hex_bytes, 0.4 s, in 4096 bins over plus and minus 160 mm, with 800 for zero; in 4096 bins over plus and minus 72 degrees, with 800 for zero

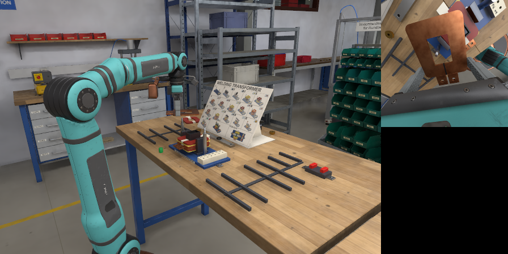R -69 311 1202, -1 100 -1, 5 -1 -100, 104. Base. Camera 495, -1 31 95, 100 3 0

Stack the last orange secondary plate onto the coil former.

8D7B00A5380E807592264800800800
